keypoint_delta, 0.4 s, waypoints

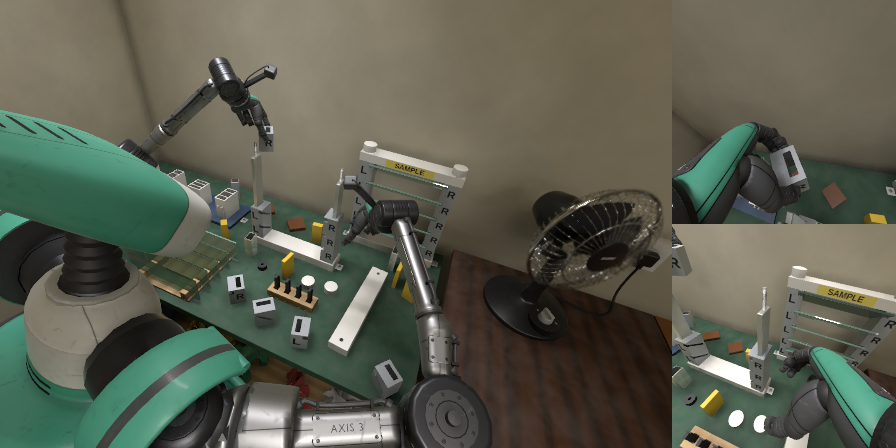R 89 497 607, -43 89 18, 38 -1 93, 65, tips 15 6 124, 24 87 126, 6 87 126, -10 40 66, -21 39 59. L -168 381 884, 36 93 8, 19 1 -98, 46, tips 15 -16 124, 24 -76 125, 6 -77 125, -10 -43 56, -22 -42 51. Base. Camera 721, 6 62 78, 99 -10 0

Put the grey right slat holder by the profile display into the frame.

R500500500498500495502500504t500500500i500501500m500500500r500500500l500500500 L605459426476499477523500447t504460487i498521495m499519494r500500500l501501501 B500500500
